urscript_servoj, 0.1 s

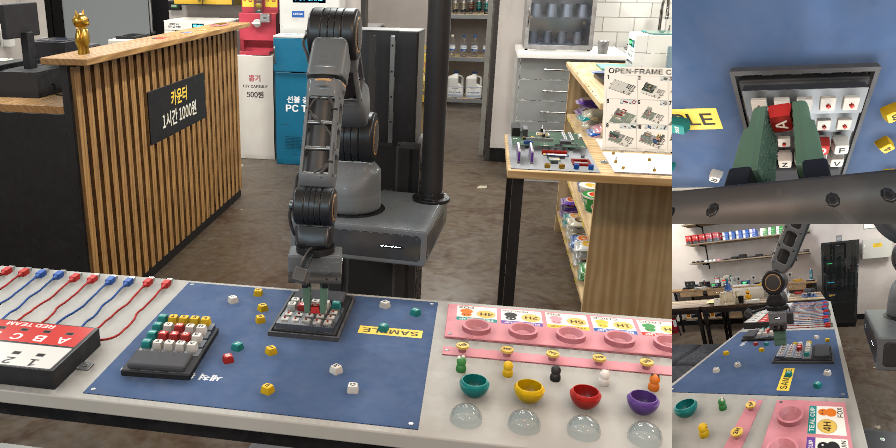R joints -6 34 118 0 27 -8, 450 39 63, 0 0 -100, 24 -97 0, 17. Torso joints 462. Base. Camera 1700 434 651, -91 -26 -31, -28 96 0
servoj([-0.0996, 0.5958, 2.0674, 0.0005, 0.4777, -0.1421])
rq_move(208)
set_torso([0.462])
set_base([0.000, 0.000, 0.0000])

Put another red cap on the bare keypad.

servoj([-0.1092, 0.5669, 2.1279, -0.0005, 0.4458, 0.3484])
rq_move(218)
set_base([0.000, 0.000, 0.0001])
